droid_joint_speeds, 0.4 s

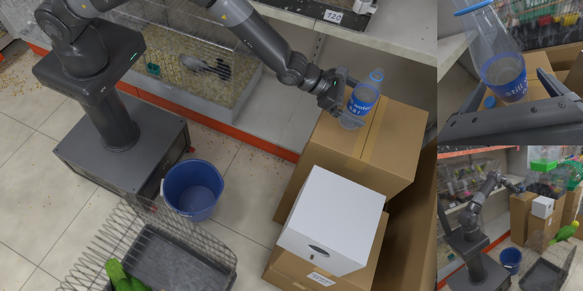R joints -9 54 1 77 0 -19 0, 934 154 902, 91 16 -37, 17 -98 -1, 110. Camera 837 -477 1579, -25 44 -86, 89 46 -2

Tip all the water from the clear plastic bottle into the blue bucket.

[0.00, 0.01, 0.00, -0.04, 0.00, 0.02, 0.00, 0.36]
